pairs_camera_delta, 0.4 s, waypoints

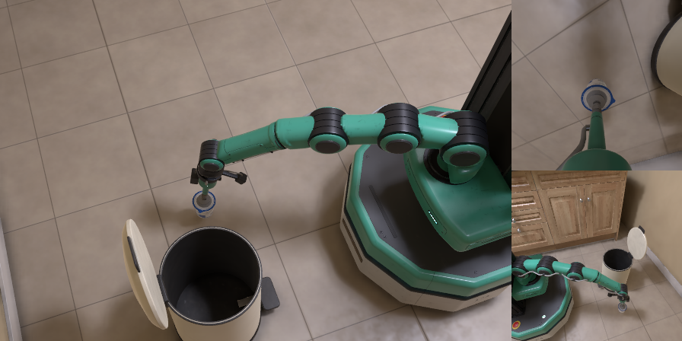R -153 90 1894, -16 47 87, -7 87 -48, 0. Camera 1823, 0 -48 -88

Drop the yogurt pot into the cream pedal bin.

position x=+3 y=-63 z=-135 rotation rx=+0.4 ry=-3.0 rz=+0.7
